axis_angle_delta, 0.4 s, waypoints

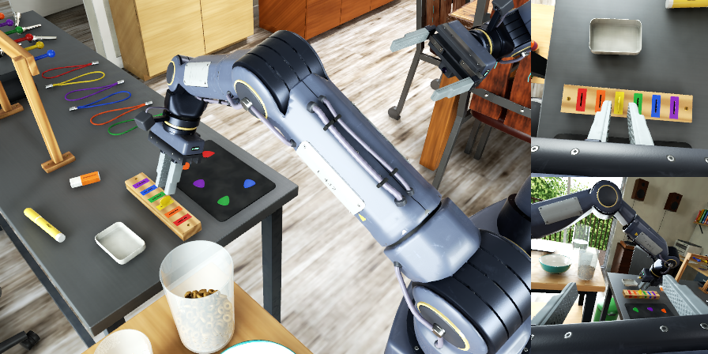R 343 -95 299, 28 96 -7, 91 -24 33, 110. L 635 264 70, 0 41 -91, 100 0 0, 20. Camera -7 592 691, 55 -51 -66, -69 -72 -1

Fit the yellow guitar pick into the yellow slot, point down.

right position: 0.0 0.0 0.0
left position: 0.0 -3.0 6.0; rotation: -0.64 -0.42 -0.65 0.8
